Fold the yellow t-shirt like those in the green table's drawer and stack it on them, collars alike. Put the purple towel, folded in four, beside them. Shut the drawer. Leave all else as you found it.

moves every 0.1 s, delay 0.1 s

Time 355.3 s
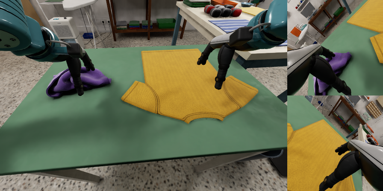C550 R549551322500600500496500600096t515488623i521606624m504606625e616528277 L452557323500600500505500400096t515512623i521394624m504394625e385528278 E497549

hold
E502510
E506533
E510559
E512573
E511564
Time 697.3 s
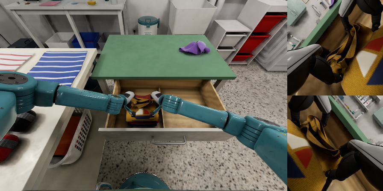C552 R517638347500599514470487594050t515514624i521578625m504579625e588584282 L480638348500599514469513406052t515487624i521420625m505419624e411555302 E500552

R500499503m500501500 L500499504t499512498m500500501
R499499503 L501499503t500494501i500505500
R499499503t500499500 L501499503t502476500i500512499m500507500
R500499504t500502500i500499500 L500499503t503466497i499518497m500509498
R500499504t500508500i500496499m500498499 L500500504t502472495m500508498
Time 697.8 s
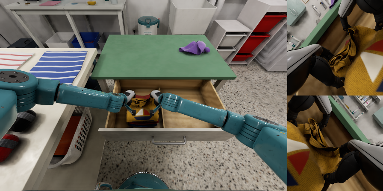C552 R516637349500599514470487594055t515509624i521580626m504580625e587584283 L480637350500599514469513406033t516476623i521431624m504423624e412554302 E500552

R500498503t500513500i500494499m500497499 L500500504t501485497i500510498m500508499
R500498503t501514499i500493499m500496499 L501499503t500498500i500504500m500506500
R500499503t500508500m500497500 L500499503t499504502i500501501m500504501
R499499503t500503500m500497500 L500499504t499506502i500499501m500503501
R499499504t500499501m500497501 L500499504t499505502i500499501
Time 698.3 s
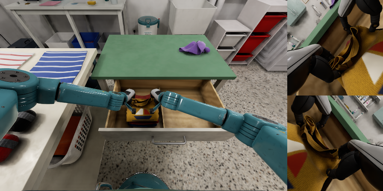C552 R516636351500599514470487594035t516524624i521572624m504575624e587583284 L480637352500599514468513406017t516467622i521438624m505432624e413554303 E500552

Ri500499501 L500499503t500504502
R500500501t500499500m500498500 L500500502t500503502i500499501
Rm500498500 Lt500502501m500500501
Ri500499500m500498500 Lm500501501
hold
Lt500501500
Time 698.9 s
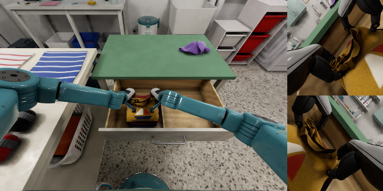C552 R516636351500599514470487594034t516522624i521571625m504571625e586583284 L480637353500599514469513406021t515472624i521437625m505434625e413554303 E500552

hold
L500500499
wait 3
Rt500499500
R500500502 L500500501
R499501504 L501501503
R499501506501500500500 L502501505501500500500t500501500
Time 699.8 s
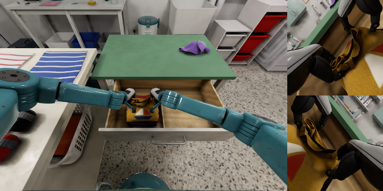C552 R516636352500599514470487594035t515521624i521571625m504571625e586583285 L480637353500599514469513406022t515472624i521437625m505434625e414554303 E500552

R499501508 L502501507502500500500
R499501509501500500500 L502501509
R499501509502500500500 L503502509501501500500
R499501510 L502502509502501500500
R499501509502500501500 L502501508502500500500
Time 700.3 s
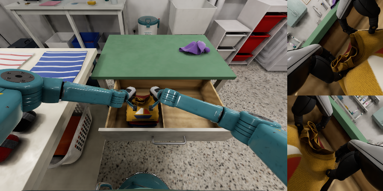C552 R516637356500599516470485594035t515521624i521571625m504571625e583583286 L481638357500599516468515407023t515473624i521437625m505434625e416555303 E500552

R499501509502500500500 L502501508502500500500
R500501509503500500500 L501501509503500500500e505501501
R500500509503500500500 L501501509503500500500
R501501508503500500500 L501500510503500500500
R500501509503500500500t500495500i500507500m500506500 L501501509503500500500
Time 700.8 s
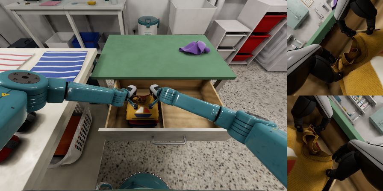C552 R516638362500598520470481593035t515521624i521571625m504571625e582583287 L482638362500598521468519407023t515473624i521437625m505434625e418556304 E500552

R500501509503500500500t500493500i500509500m500508500 L500501509503500500500
R500500508503500500500e498498503 L501501509503500499500
R501500508503500500500 L501500509503500499500
R501501508503500500500 L501500508503500500500
R500501506 L500500506
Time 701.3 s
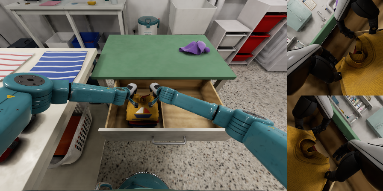C552 R516638366500597526470476592050t515515624i521579625m504579625e580583287 L483638367501597526468525409023t515473624i521437625m505434625e420559303 E500552

R500500503501500500500 L500501503501500500500
L500500501501500500500t500505500i501492500m500494500
L500500500t500510500i501486500m500489500
Lt500512500i500485500m500488500
Lt500508500
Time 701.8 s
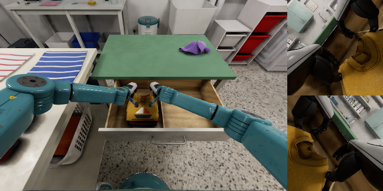C552 R516638368500596527470474592050t515514624i521579625m504579625e580583288 L483638368500596528468526409038t515480624i521427625m505426625e420559303 E500552

hold
hold
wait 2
R500498499 L500497499
R500495498 L500494498501500500500
R501491497 L499491498
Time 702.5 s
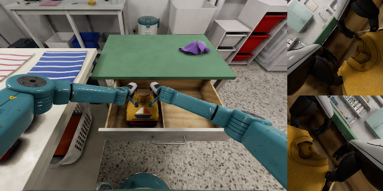C552 R516637367500596527470474592050t515514624i521579625m504579625e580583287 L483638368500596528468526409050t515485624i521421625m505421625e420559303 E500552

R501489496 L499489497501500500500
R501489496 L500488497501500500500e496491501
R502489496 L500489497501500500500e496491501
R502489496 L500490496501500500500e496493501
R501490496 L501490496501500500500
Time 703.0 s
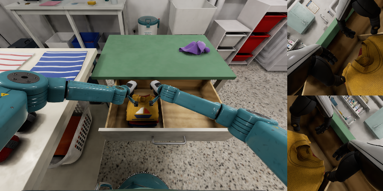C552 R516631365500596527470474592050t515514624i521579625m504579625e583581287 L482632366500595530468528410050t515485624i521421625m505421625e417555304 E500552

R501489495 L504493496501500500500
R502490494 L507496495
R502490494 L509499494
R502491493 L510499494
R502491493 L510500494
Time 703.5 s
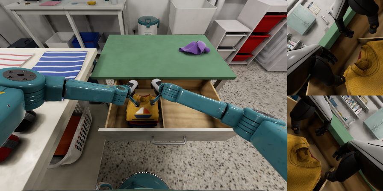C552 R517626362500596527470474592050t515514624i521579625m504579625e587580287 L485629364500595531468529410050t515485624i521421625m505421625e418554304 E500552

R502491493 L509500495
R502491493 L508502496
R502492493 L507504496
R501494495 L505508498
R501496496 L502510499e506505500
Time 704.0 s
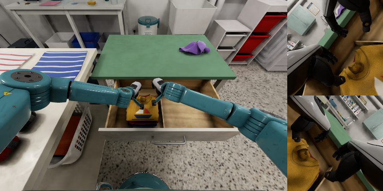C552 R518621358500596527470474592050t515514624i521579625m504579625e590579286 L490630361500595531468529410050t515485624i521421625m505421625e421557304 E500552

R502496496 L501512500e505505500
R502496496 L500511500
R501497497 L497510502
R501497498e502496501 L495507505
R501498498e502496501 L492504506
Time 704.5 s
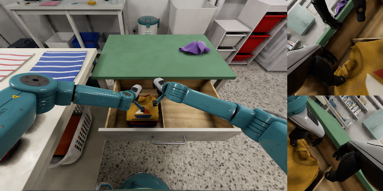C552 R519619356500596527470474592050t515514624i521579625m504579625e591578285 L490636362500595531468529410050t515485624i521421625m505421625e422559304 E500552

R501498498 L491502506
R500499498 L490502507
R500499499 L490502508
R501499499 L490502508
R501499498 L490501507
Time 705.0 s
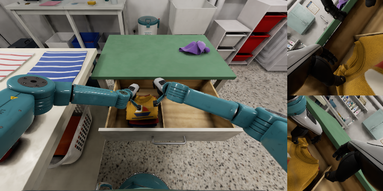C552 R519618356500596527470474592050t515514624i521579625m504579625e592577286 L485637366500595531468529410050t516485624i521421625m505421625e420559303 E500552

R500499499 L492501506
L495502504t498501501
R500500500 L498502502
L499501501
R500500500
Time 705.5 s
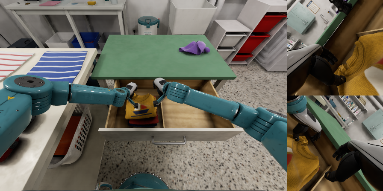C552 R520618355500596527470474592050t515514624i521579625m504579625e592577285 L482637368501595531468529410050t516485625i521421625m505421625e419559303 E500552

Lt497501500
hold
L499501500t497501499
L499497499
L500491498
L501485497e495488502
L500482495e494485502
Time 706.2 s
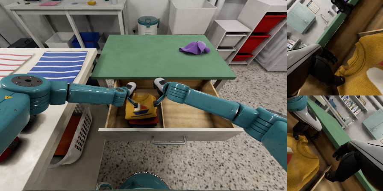C552 R520618355500596527470474592050t515514624i521579625m504579625e592577285 L482635367500595531468529410051t514486624i521421625m505421625e417556303 E500552

L498482493t501500500
L496483492
L495484490
L494485489
L493485488
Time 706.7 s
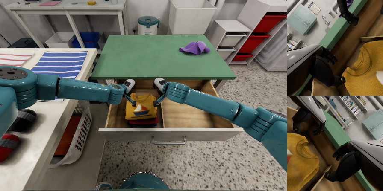C552 R520618355500596527470474592050t515514624i521579625m504579625e592577285 L480625363500595531468530410051t514486624i521421625m505421625e411550303 E500552

L493485488
L493486488e488488497
L493487489e490488498
L495490491
L497493494
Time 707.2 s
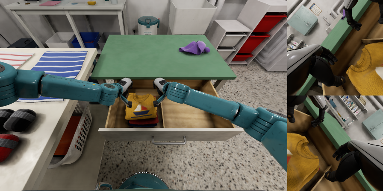C552 R520618355500596527470474592050t515514624i521579625m504579625e592577285 L476617356501595531468530410051t514486624i521421625m505421625e405545301 E500552

L499496497
hold
hold
R498502496498500500500t500503500i500497500m500498500 L501502496498500500500t501497500i500502500m500503500
R497503492497500500500t500504500i500498500m500499500 L502504492496501500500t501496500m500501500
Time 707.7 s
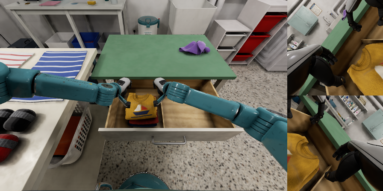C552 R520618355500596527470474592050t515514624i521579625m504579625e592577285 L476616355500595531468529410051t514486624i521421625m505421625e404544301 E500552

R495504488495499500500t500510500i500494500m500497500 L503506488494501501500t501488499i500507500m500504499
R494505487494499500500t500501500i500499500m500499500 L504508486492501501500t500499500i500501500m500501500
R493506486493499500500t500506500i500495500m500497500 L505508484492501500500t500493499i500505500m500504500
R493506485493498500500t500496500i500501500m500500501 L505508484492501500500t500504501i500498501m500500501
R493506485494498499500 L504508485492501500500e504496502
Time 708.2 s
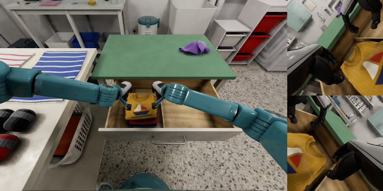C552 R516620348500599517469484594038t515521624i521574625m504576625e591578285 L478620347500598519466517407038t515478624i521426625m505425625e405544301 E500552

R494507486494499500500m500501500 L504509486492501500500i500498500
R494509488493500500500 L504511486493501500500t500502500
R495510490494500500500 L503514487493500500500
R495511491494500500500 L502515489494500500500
R496513491494500500500 L502514490495500500500
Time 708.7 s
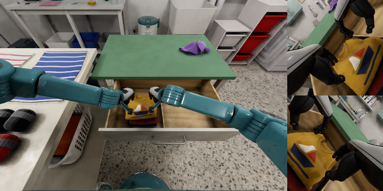C552 R513625341500600505467495594044t515517624i521576625m504577625e589580285 L480626339500600505465505406044t515483625i521424625m505424626e407545302 E500552

R497515493496500500500e497502500 L501515492496500500500
R498517495498500500500 L501516495
R499518497 L501516498499500500500
R500518498 L500516499
R500514500 L500512500e504505501
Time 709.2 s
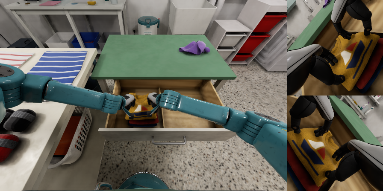C552 R512634337500600500467500594044t515517624i521576625m504577625e587583284 L480635336500600500465500406044t515483624i521424625m505424626e409550302 E500552

R500509499 L500508500e504502501
R500505499 L500504501e502502500
hold
Lm499499499
Rt500500501 Li501499500
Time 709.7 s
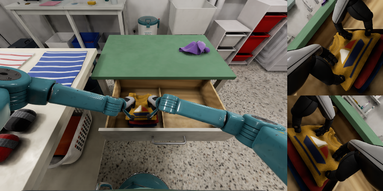C552 R512638337500600500467500594044t515517624i521576625m504577625e587584283 L480638336500600500465500406044t515483624i521424625m504424625e410551302 E500552

hold
R500502501 L500502500
R500504501 L500503500
R500504500 L500504500m500499501
hold
R500502500
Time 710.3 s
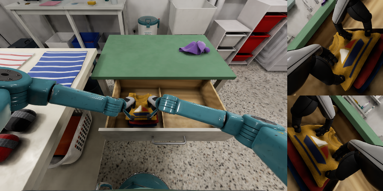C552 R512639337500600500467500594044t515517625i521576625m504577625e587584283 L480639336500600500465500406044t515483624i522424625m504423625e410552302 E500552

Rt500500499 Li499499501
Ri500501500 Lm501500500
hold
L499502500
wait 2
Li500500499
Rt500500501 Lm499500500
R500501500
Ri501500500
Lt500501500
